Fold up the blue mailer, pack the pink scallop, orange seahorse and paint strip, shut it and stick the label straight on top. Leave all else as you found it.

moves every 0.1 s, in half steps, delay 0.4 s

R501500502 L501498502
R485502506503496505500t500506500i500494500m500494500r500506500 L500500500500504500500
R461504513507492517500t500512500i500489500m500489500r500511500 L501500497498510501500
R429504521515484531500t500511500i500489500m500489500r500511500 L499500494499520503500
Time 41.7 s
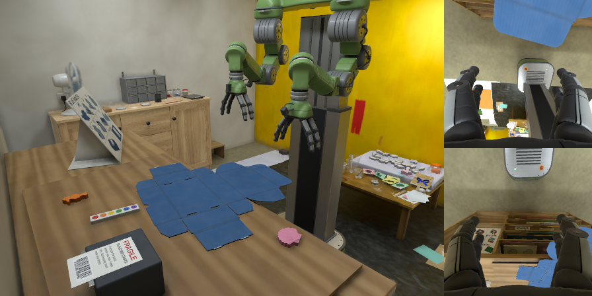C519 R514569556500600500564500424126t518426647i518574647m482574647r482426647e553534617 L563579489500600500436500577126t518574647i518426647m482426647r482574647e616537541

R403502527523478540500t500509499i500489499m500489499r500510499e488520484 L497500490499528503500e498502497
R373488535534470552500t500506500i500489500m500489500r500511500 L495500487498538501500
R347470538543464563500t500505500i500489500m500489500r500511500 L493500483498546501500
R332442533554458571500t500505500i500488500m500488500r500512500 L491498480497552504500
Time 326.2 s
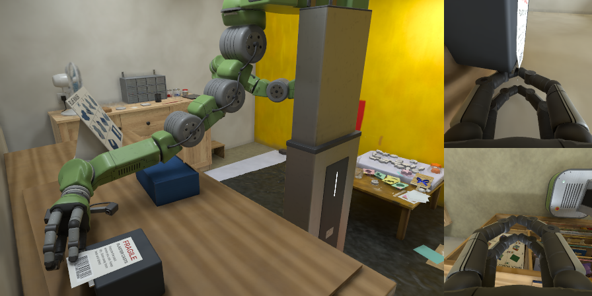C519 R492583603493599508565510425000t519492646i518505646m482506646r482493646e563545567 L427585353527519406512402484000t518505646i518495646m482495646r482504647e471556457

L502462503484500525500
L501454502487500519500
Ri500497498 L502448503491500512500
L502444503495500507500
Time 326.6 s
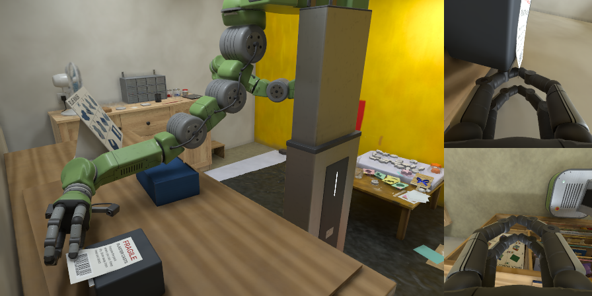C519 R492583603493599508565510425000t519492646i518505646m482506646r482493646e563545567 L427582353525515404524403491000t518505646i518495646m482495646r482504647e473557458

L502450503497500504500
Rt500502499 L504458503497500504500
L504476503
hold
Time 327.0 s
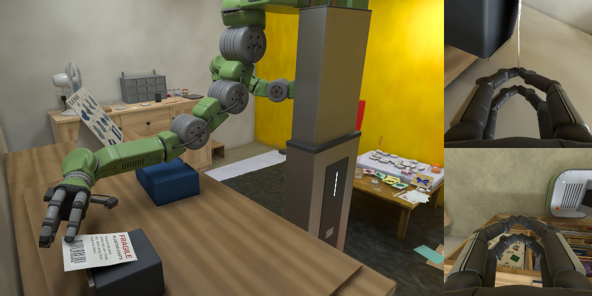C519 R492583603493599508565510425000t519492646i518505646m482506646r482493646e563545567 L427573354523511403536407498000t518505646i518495646m482495646r482504647e475559459

hold
hold
R507484496502498508500t500501499i500498499m500498498r500502499 L499482510506502506500
R510466490504496516500t500495500i500506500m500505500r500495500 L492462523513506511500
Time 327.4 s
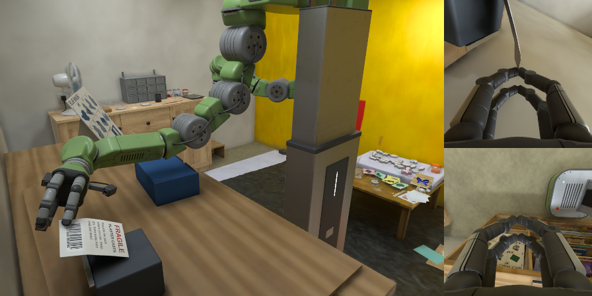C519 R492583603493599508565510425000t519492646i518505646m482506646r482493646e563545567 L427566355523510403538407499000t518505646i518495646m482495646r482504647e476558460

R516438484508492530500t500488501i500514501m500513501r500487501 L484436541522514519500
R521416477509488541500t500487501i500516501m500515501r500485501 L476418555528522525500
R525402475511486549500r500489501 L468410566529528527500
R524398473511486549500m500506500 L462414572526534522500
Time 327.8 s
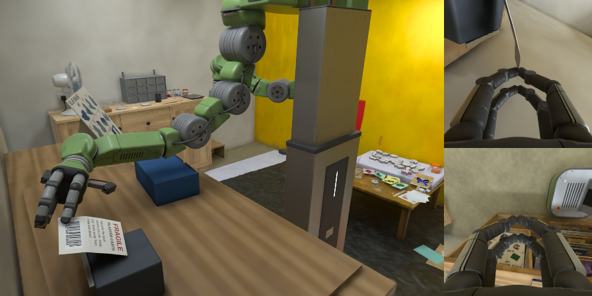C519 R493581602490599509566513426000t519492645i518505646m482506646r482493646e564546566 L426564356522513403540408497000t518505646i518495646m482495646r482504647e476558461

R521398472512486550500t500499500m500502500 L459420574520538519500
R519400473511486549500 L458424576516540516500
R520404475511486549500t500501500i500499500m500499500r500501500 L459426578512542514500
R520406475512488546500i500499500 L461426582509542511500
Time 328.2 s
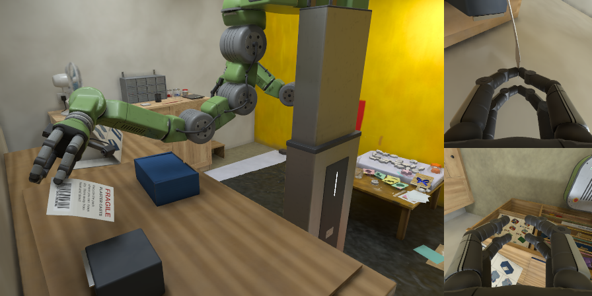C519 R496564598461591514564538433025t519479646i518520647m482521647r482479647e575549561 L420549368502533406552419473000t518505646i518495646m482495646r482504647e479556465

R517428481509490536500 L467430583504544511500
R512452489505492525500 L469432587501544511500
R506476494502496512500 L472434589500544509500
R502492499 L476436592498544508500
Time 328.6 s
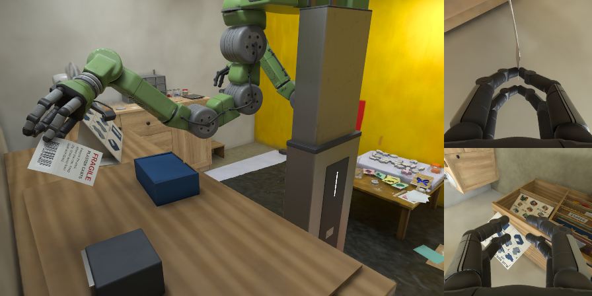C519 R498543592431571517552564444027t519478646i518521647m482521647r482479647e586554556 L410534384472541413548428450000t518505646i518495646m482495646r482504646e482553469

L480438594495544507500
L483440597492544507500
L488442596491544505500
L492446599490544506500
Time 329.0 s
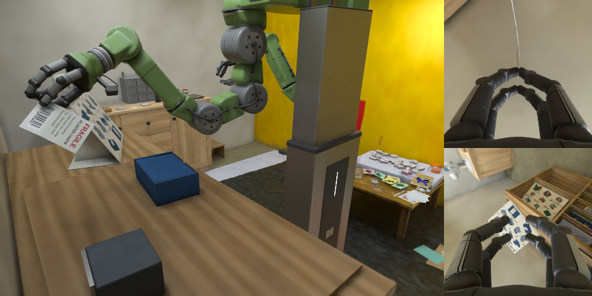C519 R500533590421559516544574448025t519479646i518521647m482521647r482479647e591557554 L403520403445539426536431437000t518505646i518495646m482495646r482504647e485551473

L495450601490544506500
L498454602489544504500
L502456605487544505500
L505460607485544506500
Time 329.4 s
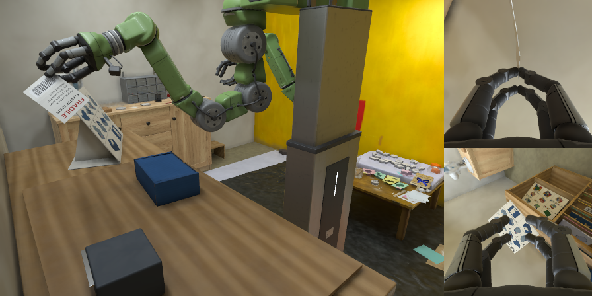C519 R500534590421559516544573448025t519479646i518521647m482521647r482479647e590557554 L399507423423532445518429432000t518505646i518495646m482495646r482504646e488550476

L508466608485544506500
L513470608484544504500
L515476608484546504500
L518480609484546504500
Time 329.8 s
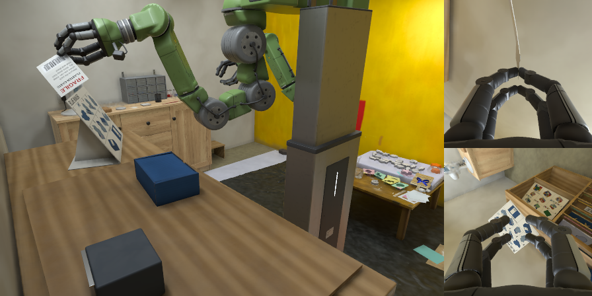C519 R500534590421559516544573448025t519479646i518521647m482521647r482479647e590557554 L399498445409525468501423436000t518505646i518495646m482495646r482504647e490549479

L522484609481546504500
L525490610481546504500
L528496611483546503500
L531502609483548503500
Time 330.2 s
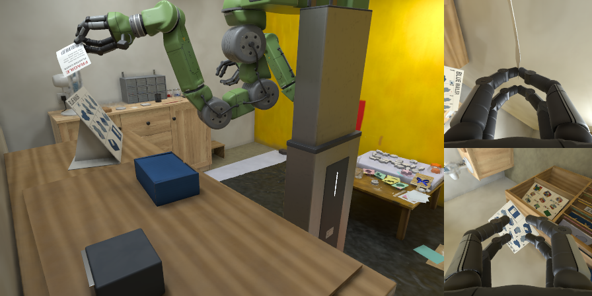C519 R500534590421559516544573448025t519479646i518521647m482521647r482479647e590557554 L402491468402519495487416448000t518505646i518495646m482495646r482504646e493550481

L533508608485548502500
L533512599487546501500
L522508563491530500500
hold
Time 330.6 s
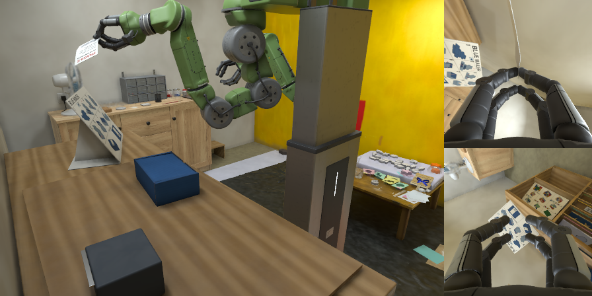C519 R500534590421559516544573448025t519479646i518521647m482521647r482479647e590557554 L407489492404517523476409466000t518505646i518495646m482495646r482504646e495550484

hold
L501502497502502499500
hold
hold
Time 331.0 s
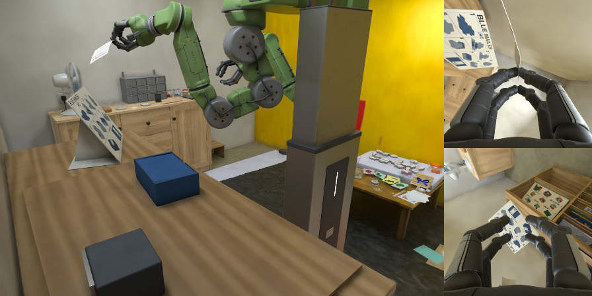C519 R500534590421559516544573448025t519479646i518521647m482521647r482479647e590557554 L413491509413519545470406481000t518505646i518495646m482495646r482504647e496550486

hold
hold
L518508540496518500500
L534518580489538501500
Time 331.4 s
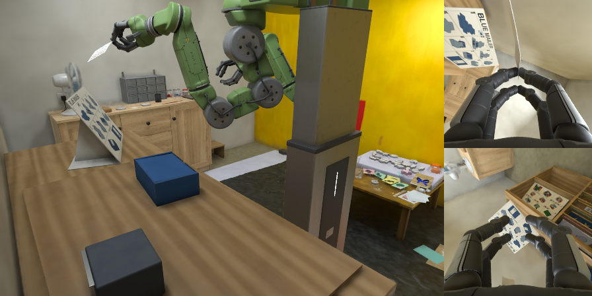C519 R500534590421559516544573448025t519479646i518521647m482521647r482479647e590557554 L413491509413519546470407481000t518505646i518495646m482495646r482504647e496550486

L545528601487550501500
L547532600487552498500
L551538598491554496500
L550542593493554495500
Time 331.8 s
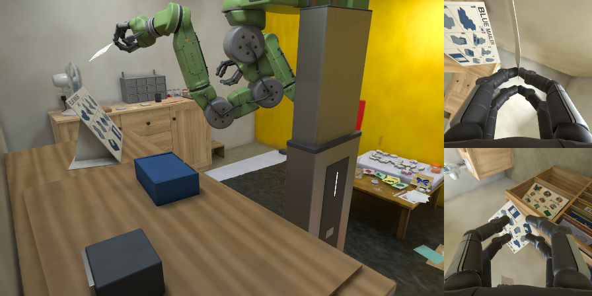C519 R500534590421559516544573448025t519479646i518521647m482521647r482479647e590557554 L415492514417520552468406485000t518505646i518495646m482495646r482504647e496551486

L553548590493554492500
L556550588497554490500
L559554584498554488500
L560558581498554485500
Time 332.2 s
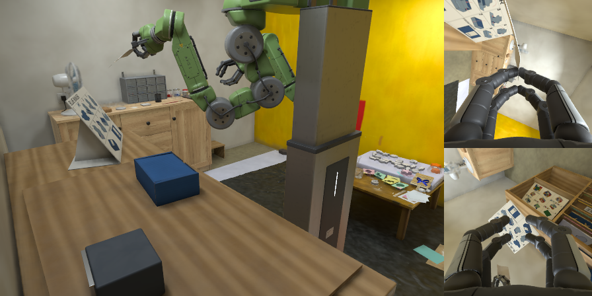C519 R500534590421559516544573448025t519479646i518521647m482521647r482479647e590557554 L425499535440525576466406504000t518505646i518495646m482495646r482504647e497552489

L562560577499554482500
Re493506504 L565562574501554481500e498502508
L567566570502554478500
L570566566502552476500
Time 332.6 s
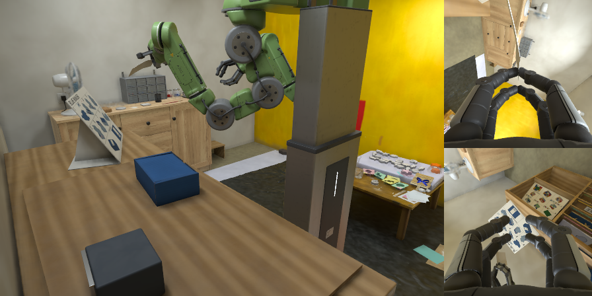C519 R500534590421559516544573448025t519479646i518521647m482521647r482479647e590557554 L437510553473531591463409520000t518505646i518495646m482495646r482504647e498553491

L574566562503548473500
L576568558502548471500
L578570553501546469500
L578566548499542470500
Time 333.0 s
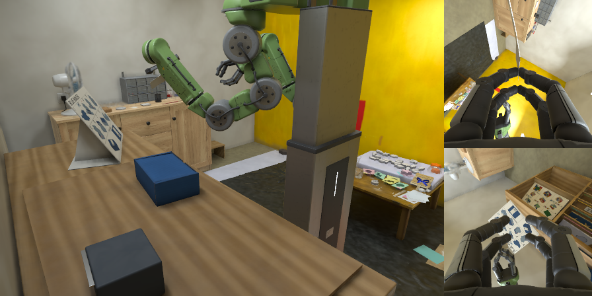C519 R500534590421559516544573448025t519479646i518521647m482521647r482479647e590557555 L451523568513531594461414533000t518505646i518495646m482495646r482504646e499555494

L564554535500534475500
L543536524500524484500
L523518512501512493500
hold
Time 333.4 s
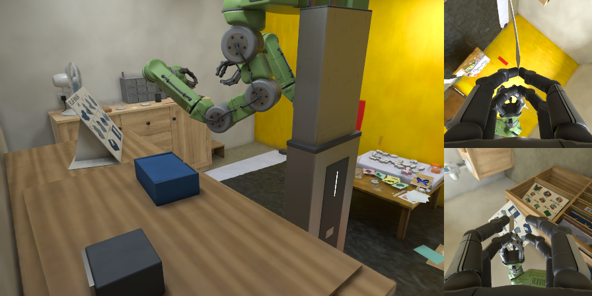C519 R500534590421559516544573448025t519479646i518521647m482521647r482479647e590557555 L467537579548524585457422546000t518505646i518495646m482495646r482504646e499558498

L503498498
L503498496500500500500
hold
hold
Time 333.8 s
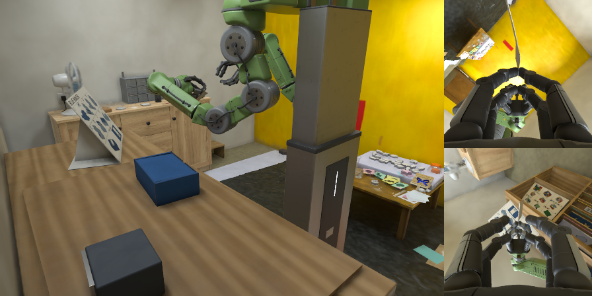C519 R500534590421559516544573448025t519479646i518521647m482521647r482479647e590557555 L475544584561518577456427552000t518505646i518495646m482495646r482504646e499560500

B500499504
B501498510
B502497519
B502495526
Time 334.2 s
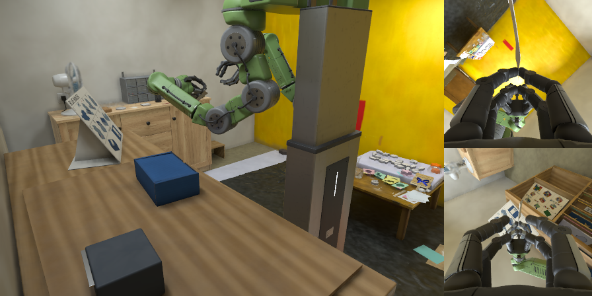C519 R500534590421559516544573448025t519479646i518521647m482521647r482479647e590557555 L475543583562518577456427552000t518505646i518495646m482495646r482504647e499560500

B503494534
B503493542
B504492549
B504490555
